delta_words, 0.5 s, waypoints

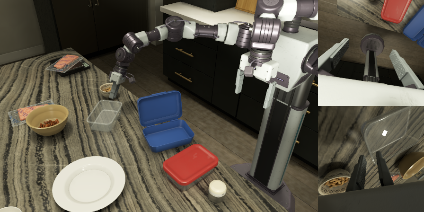R -245 805 1234, -33 90 -30, -19 -38 -91, 25. L 306 527 811, 0 100 0, -61 0 79, 104. Camera 879, 0 57 82, 100 1 0

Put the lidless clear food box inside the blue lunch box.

R left 9 down 27 near 11 tipaway 0 close 3 L right 0 tipaway 0
